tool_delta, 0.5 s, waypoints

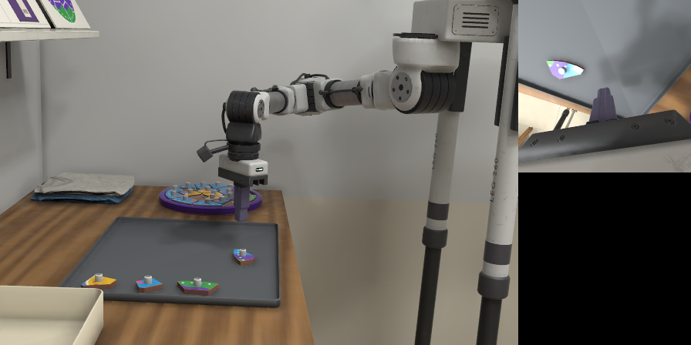R -23 374 1374, 0 100 0, -60 0 80, 0. Base. Camera 1184, 1 20 98, 100 -4 0

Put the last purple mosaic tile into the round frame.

R548424522500501567526 B500500500
